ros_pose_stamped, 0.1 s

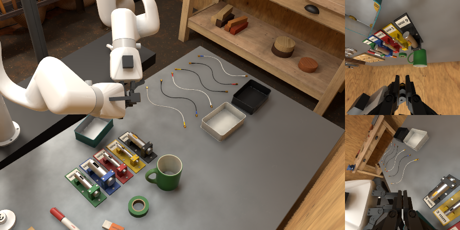R 480 -93 1019, 10 81 -58, 56 -52 -64, 2. L 450 -61 1003, 58 -54 -61, 64 76 -7, 11. Camera 964 -620 1736, -35 58 -73, 80 60 9
right_pose: {position: {x: 0.4800, y: -0.0934, z: 1.0193}, orientation: {x: -0.855, y: -0.238, z: -0.176, w: 0.425}}
right_gripper: {position: 0.0019}
left_pose: {position: {x: 0.4503, y: -0.0613, z: 1.0034}, orientation: {x: 0.292, y: 0.848, z: -0.182, w: 0.403}}
left_gripper: {position: 0.0113}

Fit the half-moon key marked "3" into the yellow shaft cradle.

right_pose: {position: {x: 0.4800, y: -0.0933, z: 1.0194}, orientation: {x: -0.855, y: -0.239, z: -0.175, w: 0.425}}
right_gripper: {position: 0.0000}
left_pose: {position: {x: 0.4503, y: -0.0611, z: 1.0035}, orientation: {x: 0.292, y: 0.848, z: -0.181, w: 0.403}}
left_gripper: {position: 0.0225}
